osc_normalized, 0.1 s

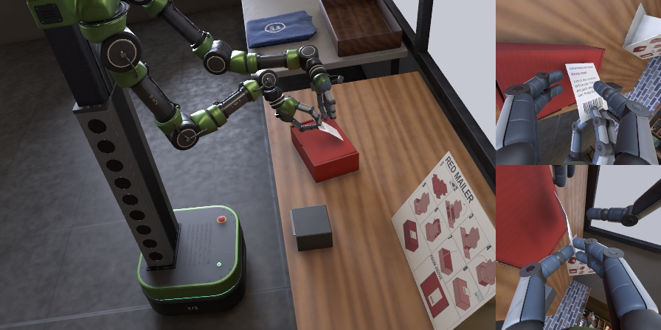R 633 -81 179, 87 -33 -38, 44 13 89, 0, tips 0 -14 144, 12 0 145, -12 2 145. L 687 -24 160, 16 -58 -80, 22 -77 60, 45, tips 0 32 145, 12 -31 146, -12 -31 147. Base. Camera 544 -1429 1235, -10 74 -67, 99 0 -15

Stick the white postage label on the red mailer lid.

[-0.007, -0.005, -0.048, 0.016, 0.000, 0.016, 1.00, 0.000, 0.000, 0.000, 0.000, 0.000, 0.000, 0.000, 0.000, 0.000, 0.007, -0.010, -0.006, 0.000, 0.000, 0.000, 0.27, 0.000, 0.000, 0.000, 0.000, 0.000, 0.000, 0.000, 0.000, 0.000, 0.000, 0.000, 0.000]
